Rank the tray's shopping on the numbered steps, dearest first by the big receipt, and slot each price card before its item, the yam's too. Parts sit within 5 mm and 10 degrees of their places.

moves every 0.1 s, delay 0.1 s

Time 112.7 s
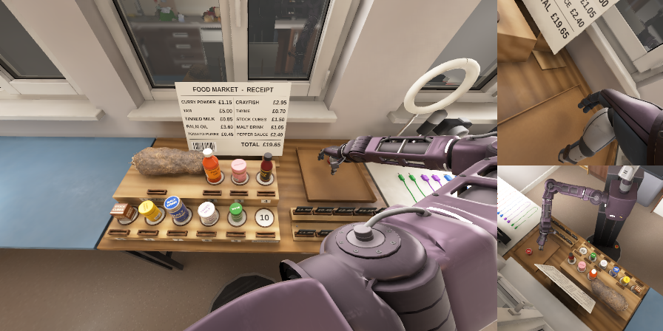C551 R581632359514599500474503597071t513498604i520581605m505581605r491534555l482532550e602547287 E472551

R537510541503512496500
R535511541503509496500
R530513538502505497500
R524514532501502498500
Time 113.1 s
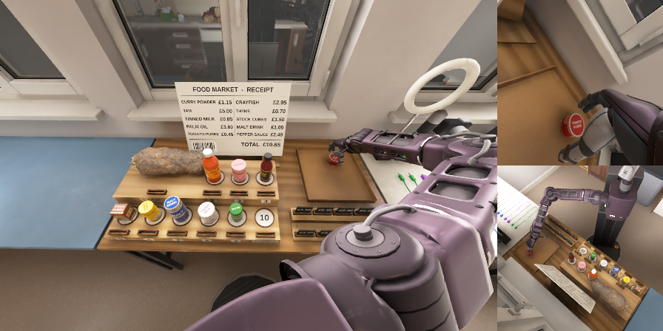C551 R597636375519598501491501600071t513498604i520581605m505581605r491534555l482532550e597557295 E472551

R514515521501501499500
R506515511
R501510503
hold
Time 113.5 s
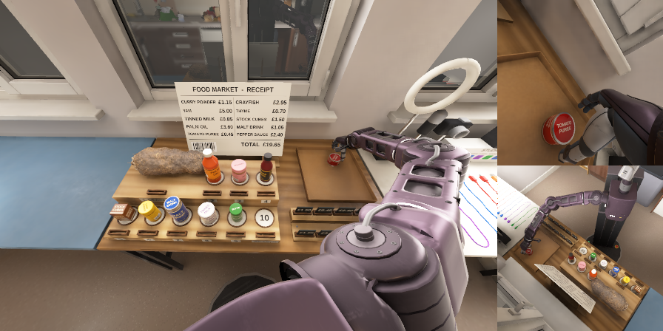C551 R604642384520598501494500600071t513498604i520581605m505581605r491534555l482532550e590567302 E472551

hold
hold
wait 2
R497500499
hold
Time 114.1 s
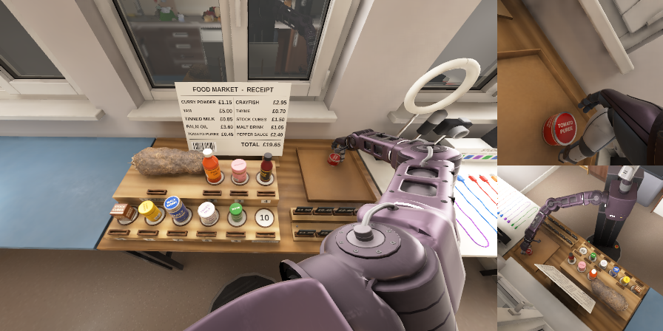C551 R604643385521598501493500600071t513498604i520581605m505581605r491534555l482532550e590568303 E472551

R497499499
hold
hold
hold
R499507499
